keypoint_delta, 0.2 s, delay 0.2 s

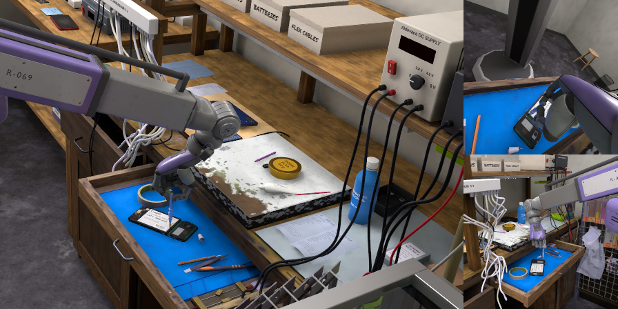R -53 839 1281, 7 98 -18, -97 11 20, 0, tips 18 39 103, 20 56 103, 7 33 70, -8 29 64, -17 31 56. Camera 934, 5 48 88, 99 -10 0

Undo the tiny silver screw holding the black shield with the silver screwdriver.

R519500498454501489474501516t503519485i503485489m500500500r500500499l501500500
